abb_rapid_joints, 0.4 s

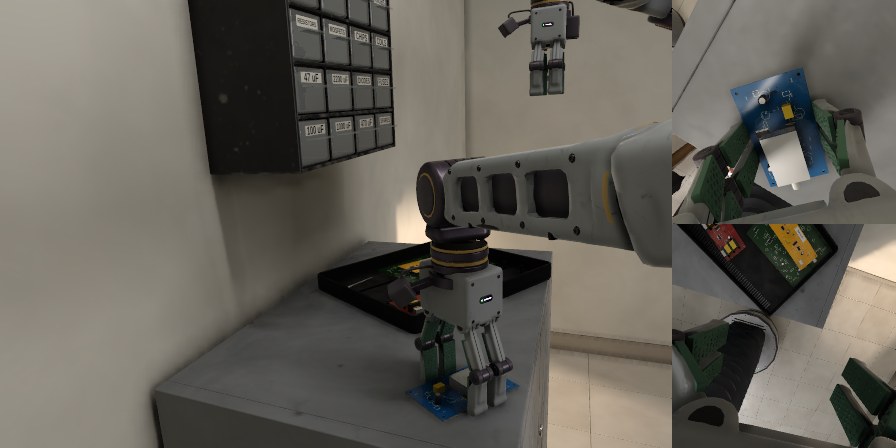R joints 127 60 -105 117 -66 98 -124, 452 -230 343, 0 0 -100, 0 -100 0, 112. L joints 70 57 -86 108 -105 81 -73, 514 247 15, 0 0 -100, 82 -57 0, 69. Torso joints 415. Camera 397 781 340, 44 -87 -22, -90 -44 -7
T_ROB_R: MoveAbsJ [127.2,60.4,-104.6,117.1,-65.6,97.8,-123.8], vmax, fine, tool0;
T_ROB_R: g_MoveTo 111.9;
T_ROB_L: MoveAbsJ [69.7,57.1,-85.9,108.5,-104.7,81.4,-72.9], vmax, fine, tool0;
T_ROB_L: g_MoveTo 69.5;
Set_torso [415.4];

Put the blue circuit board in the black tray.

T_ROB_R: MoveAbsJ [127.3,60.5,-104.5,117.2,-65.6,97.8,-123.8], vmax, fine, tool0;
T_ROB_L: MoveAbsJ [72.3,57.9,-83.6,110.6,-101.8,85.0,-72.4], vmax, fine, tool0;
T_ROB_L: g_MoveTo 52.3;
